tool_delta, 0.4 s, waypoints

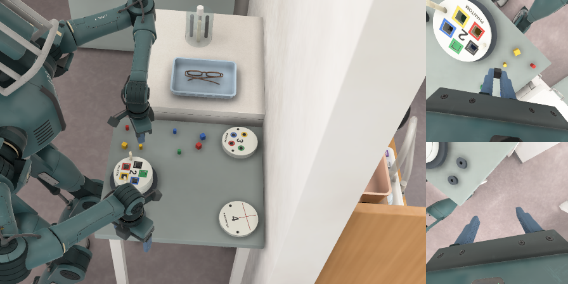R -122 1378 691, 1 100 0, 85 -1 -53, 80. L -134 1420 1066, 1 100 1, -39 0 92, 15. Base. Camera 2347, 5 80 60, 100 -7 0

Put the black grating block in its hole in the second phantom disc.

R500500500500500500500 L531436516501500555495 B500500500
